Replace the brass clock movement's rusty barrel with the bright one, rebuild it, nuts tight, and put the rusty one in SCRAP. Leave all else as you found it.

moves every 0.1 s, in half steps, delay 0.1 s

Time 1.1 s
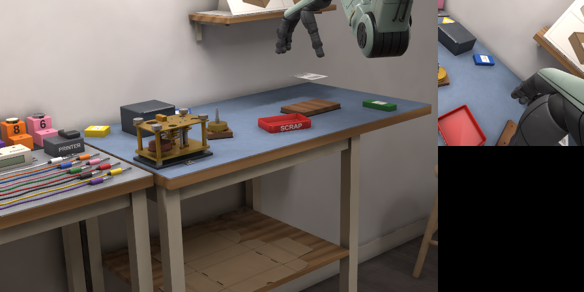C517 R550574718500600500429500570115t519487648i527625649m505626650r484626645e585553623

hold
R505500482
R517500455
R526500431
R530500416
R528500426
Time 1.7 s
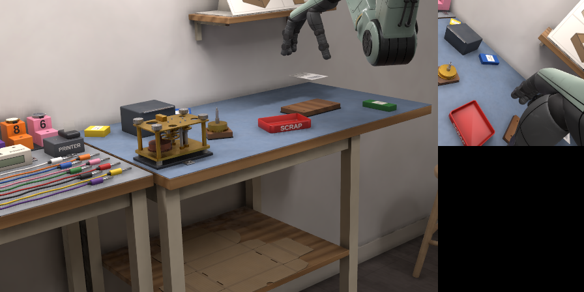C517 R553574707500600501429499570115t519487648i527625649m505626650r484626645e587556616

R520500447
R511502471
hold
R500500500
hold
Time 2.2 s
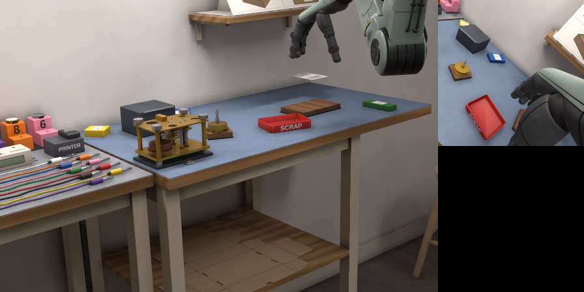C517 R557575697500600500429500570115t519487648i527625649m505626650r484626645e589559605

hold
B502500504
B508500514
B516500527
R495502502 B524501539
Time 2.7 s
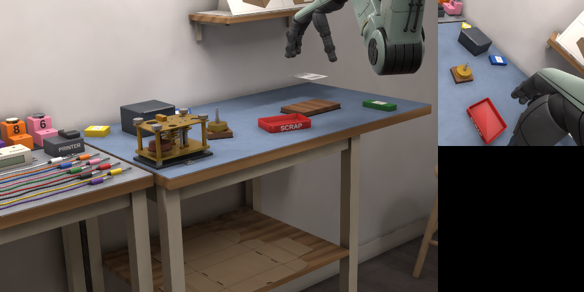C517 R553574697500600500427500568115t519487648i527625649m505626650r484626645e587559606

B530501549
B533502554
R497500499 B534502556
B533502554
B530501549
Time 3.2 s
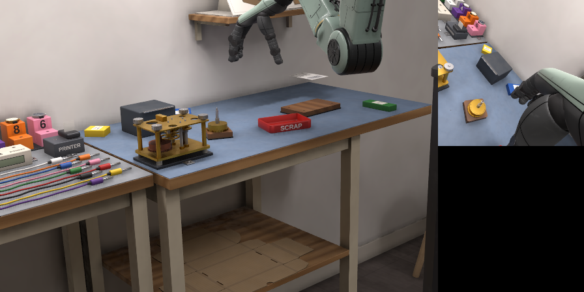C517 R513575695500600500415500552115t519487648i527625649m505626650r484626645e567559612

B525501542
B519501532
B512500519
R506498499
B500500496
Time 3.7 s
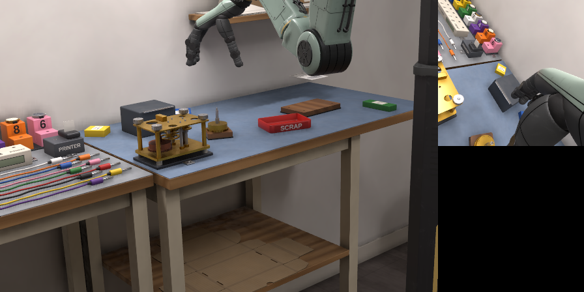C517 R490575690500600500409500541115t519487648i527625649m505626650r484626645e552559614

B499500488
B500500481
B500500475
R498502502 B500500468
R502500502 B500500462
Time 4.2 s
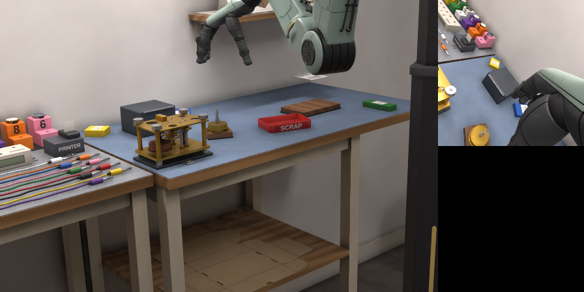C517 R498575695500600500412500547115t519487648i527625649m505626650r484626645e554559615

B500500456
B500500451
B500500447
B500500443
R500500500 B500500440
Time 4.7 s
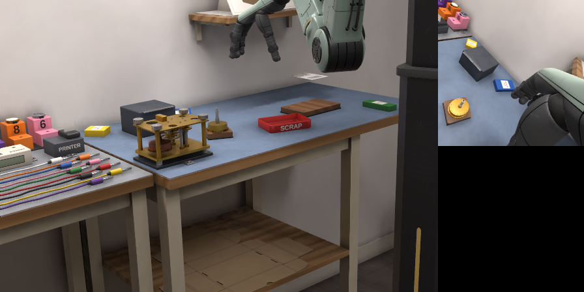C517 R520574709500600500422500563115t519487648i527625649m505626650r484626645e560559620

B500500437
B500500435
B500500433
R500500500 B500500433
B500500433
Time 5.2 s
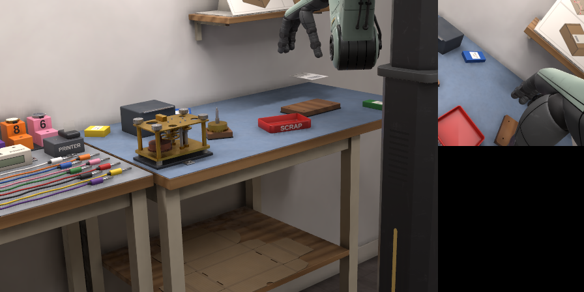C517 R553574720500600500440500580115t519487648i527625649m505626650r484626645e569559624

B500500434
B500500436
B500500439
B500500442
B500500445
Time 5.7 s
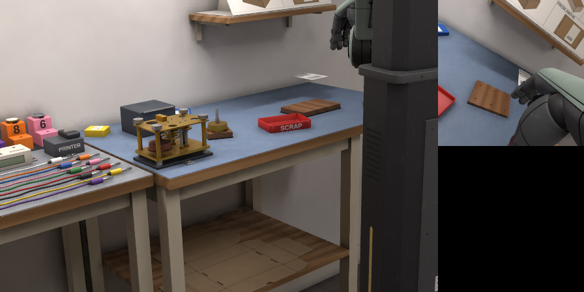C517 R588575722500600500461500592115t519487648i527625649m505626650r484626645e580559625

B500500449
B500500454
B500500460
B500500466
R497500501 B500500472
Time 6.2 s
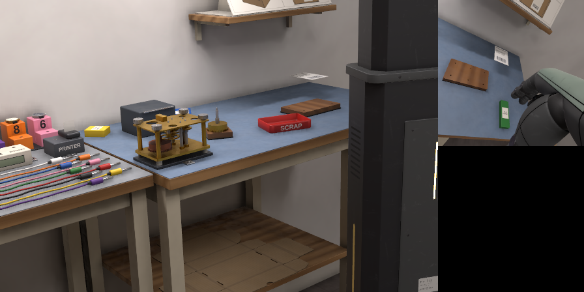C517 R613575719500600500479500598115t519487648i527625649m505626650r484626645e588559625

B500500479
B500500486
B500500492
hold
hold
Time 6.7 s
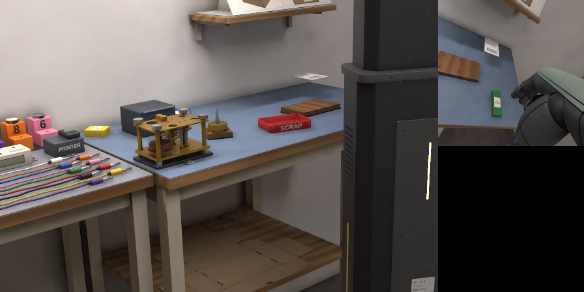C517 R621575717500600500485500599115t519487648i527625649m505626650r484626645e591559624

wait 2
Ri501500500r500490501
Ri502500500m502500500r500456495
Ri503500500r502427464
Rm502500500r503440441
Rr503472448
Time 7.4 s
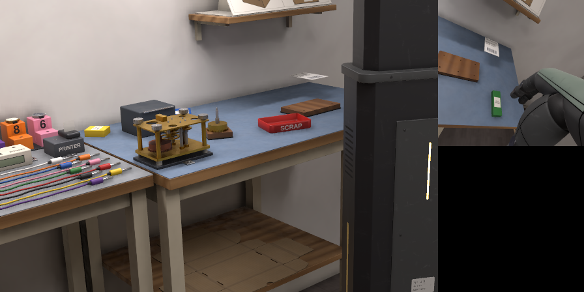C517 R620575717500600500485500599115t519487648i529625649m507626650r484576636e591559624

Rm501500500r501496472
Rr500500490
Rr500500495
R487500495500498500500t500503501i500494501m500497500
R461502488500492500500t500507501i500491501m500493500
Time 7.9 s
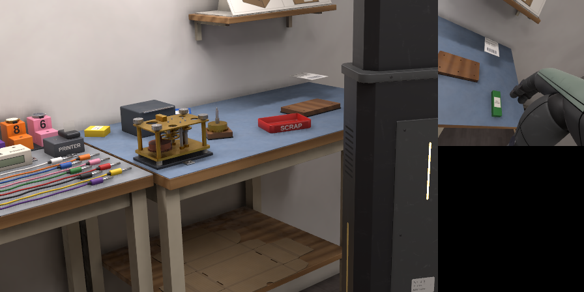C517 R620575717500600500485500599115t519487647i530625649m508626650r487548581e590559624

R431504480500484500500t500510501i500489500m500490500
R403506472500478500500t500510500i500490500m500489500
R388508466500474500500t500510500i500490500m500490500
R381508464499474502500t500510500i500490500m500490500
R378508465499474502500t500510500i500490500m500490500
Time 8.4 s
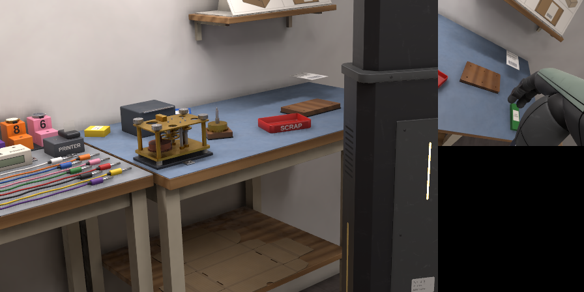C517 R600576711501600500469500595090t520501649i530609650m508612650r487548580e583561616

R378508465499472502500t500511500i500490500m500489500
R376508464499472502500t500511500i500489500m500489500
R376508464501472503500t500510500i500489500m500489500
R376508464501472503500t500510500i500490500m500489500
R378508465499472502500t500509500i500495500m500494500
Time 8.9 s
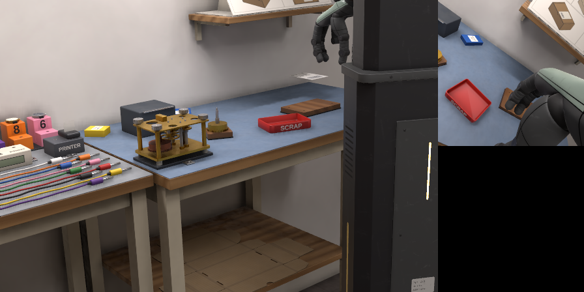C517 R566578701501600500446500584057t520517649i530591650m508595650r487548580e577562604

R378508465498472504500t500508500i500497500m500495500
R377508467500472504500t500503500m500496500
R377508467501472503500t500499500m500499500
R376508464501472503500t500506499i500496499m500496499r500500498
R376508464498472504500t500501500i500499500m500499500r500501500
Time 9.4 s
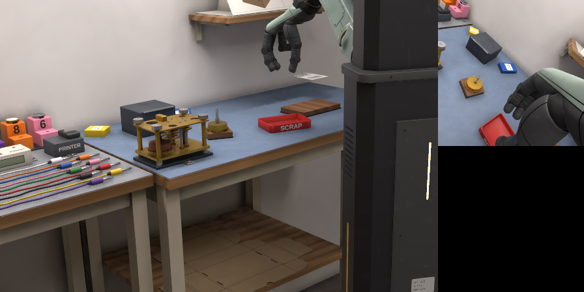C517 R532580691501600500425501566040t520526649i530585650m508586650r487548580e578562601

R375508466498472504500t500504500i500498500m500498500r500500499
R375508466501472503500t500498500i500502500m500501500r500500501
R375506466501472503500t500499500
R375506466498472504500
R375508466498474504500
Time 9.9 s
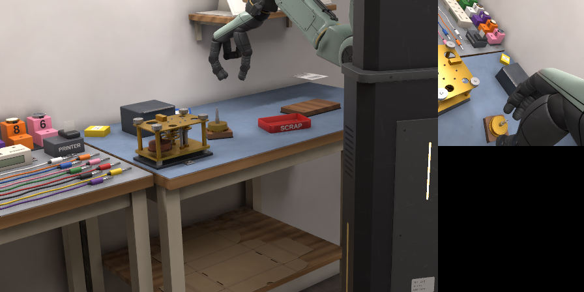C517 R498582681501600501410501544037t520528649i530584650m508585649r487548580e573562610

R385508469501476503500
R399506472501478503500
R421502477499482502500
R444500485499488502500
R469500494500492504500
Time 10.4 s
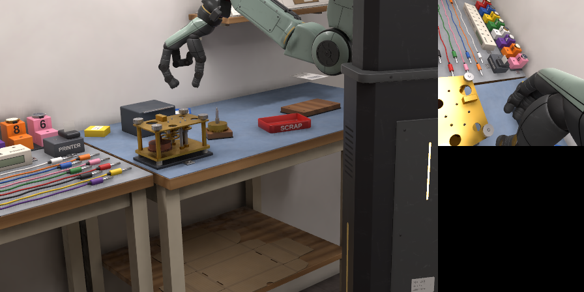C517 R469584673501600500403501524038t519528649i530585650m508585649r487548580e559560619

R488500498
R498500499499500502500
hold
hold
R495506479500520500500t500501500i500501500
